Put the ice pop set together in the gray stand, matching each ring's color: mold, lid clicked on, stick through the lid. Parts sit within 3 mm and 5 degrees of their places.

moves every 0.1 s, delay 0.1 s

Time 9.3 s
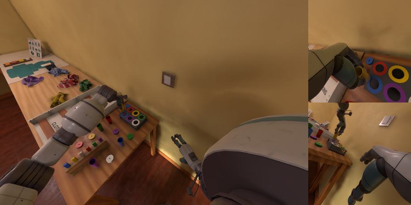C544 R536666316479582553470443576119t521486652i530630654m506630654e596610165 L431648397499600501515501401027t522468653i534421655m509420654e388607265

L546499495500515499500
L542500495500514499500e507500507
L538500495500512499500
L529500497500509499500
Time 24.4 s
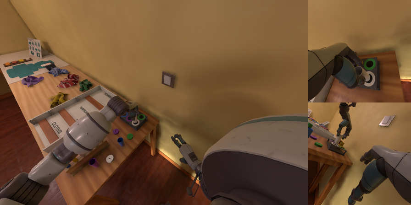C544 R536666316479582553470443576119t521486652i530630654m506630654e596610165 L460648370500600500486500401027t522466653i534419655m509417654e386614255

L500513500
L500520499500500499500
L500522499
L499522500
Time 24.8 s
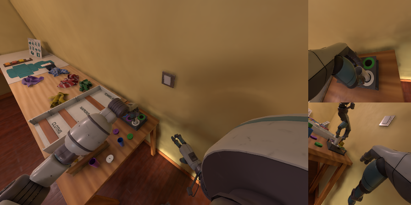C544 R536666316479582553470443576119t521486652i530630654m506630654e596610165 L460653370501600500486500401027t522466653i534419655m509417654e386616254

L500518500t502489497i499507498m500505498
L501513500t501496499i500502499m500502499
L500508500t500501500i500499500m500499500
hold
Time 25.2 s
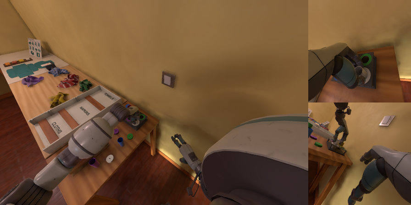C544 R536666316479582553470443576119t521486652i530630654m506630654e596610165 L460661370501600500486500401028t522467653i534419655m509417654e388619252

Li500499500m500499500
Lt500501500i500499500m500498500
Lt500503500i500497500m500496500
Lt500506500i499492500m500494500
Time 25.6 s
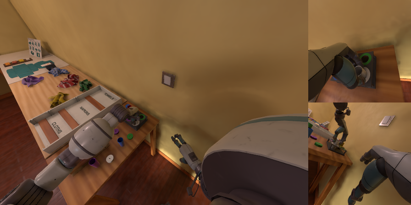C544 R536666316479582553470443576119t521486652i530630654m506630654e596610165 L460662370501600500486500401031t522468653i535417655m509416654e388619251

L500500500t500504500i499494500m500496500
Lm500499500
hold
hold
L500494500
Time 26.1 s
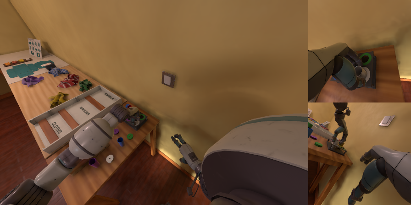C544 R536666316479582553470443576119t521486652i530630654m506630654e596610165 L460662370501600500486500401041t521473653i534411655m509411654e388619251

L500484500e495492505
L499471500t500504500i500497500m500496501
L499461499i500496500
L492464489500499500500t500504500m500496500
